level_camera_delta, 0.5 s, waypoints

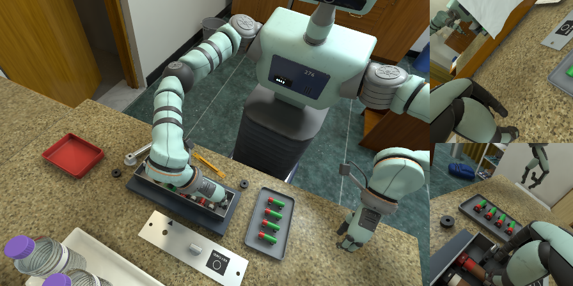R 42 564 256, 9 98 19, 91 0 -42, 6, tips 12 26 104, 13 53 106, 5 37 62. L 339 536 151, 0 100 0, 43 1 90, 9, tips 13 -24 105, 13 -55 105, 5 -37 63. Base. Camera 646, 6 79 61, 100 -8 0

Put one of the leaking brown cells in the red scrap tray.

R498539500500500500501t500500501i499501500m500500500 L500500500500500500501t500501500i500500500m500500500 B500500500
